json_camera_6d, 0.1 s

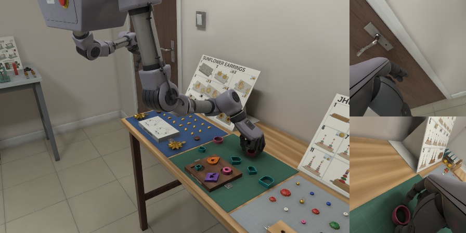R 304 133 1055, 2 90 44, 81 24 -53, 26, tips 15 18 124, 23 75 125, 5 44 74, -11 40 65, -27 38 59. L -197 -310 1680, 3 90 44, -67 34 -66, 96, tips 15 12 123, 26 -105 124, 5 -106 125, -16 -106 122, -40 -102 103. Base. Camera 614, -3 -90 -44
{"right": {"position": [0.304, 0.133, 1.055], "rotation": [0.582, -0.372, 0.723, 0.812, 0.239, -0.532], "gripper": 0.026, "thumb": [0.015, 0.018, 0.124], "index": [0.023, 0.075, 0.125], "middle": [0.005, 0.044, 0.074], "ring": [-0.011, 0.040, 0.065], "little": [-0.027, 0.038, 0.059]}, "left": {"position": [-0.197, -0.310, 1.680], "rotation": [0.739, 0.280, -0.613, -0.673, 0.341, -0.656], "gripper": 0.096, "thumb": [0.015, 0.012, 0.123], "index": [0.026, -0.105, 0.124], "middle": [0.005, -0.106, 0.125], "ring": [-0.016, -0.106, 0.122], "little": [-0.040, -0.102, 0.103]}, "base": [0.000, 0.000, 0.000]}

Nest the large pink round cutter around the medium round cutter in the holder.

{"right": {"position": [0.304, 0.135, 1.055], "rotation": [0.583, -0.373, 0.722, 0.812, 0.239, -0.532], "gripper": 0.026, "thumb": [0.015, 0.019, 0.124], "index": [0.023, 0.075, 0.125], "middle": [0.005, 0.044, 0.073], "ring": [-0.011, 0.040, 0.065], "little": [-0.027, 0.038, 0.059]}, "left": {"position": [-0.197, -0.310, 1.679], "rotation": [0.739, 0.279, -0.613, -0.673, 0.340, -0.657], "gripper": 0.096, "thumb": [0.015, 0.012, 0.123], "index": [0.026, -0.105, 0.124], "middle": [0.005, -0.106, 0.125], "ring": [-0.016, -0.106, 0.122], "little": [-0.040, -0.102, 0.103]}, "base": [0.000, 0.000, 0.000]}
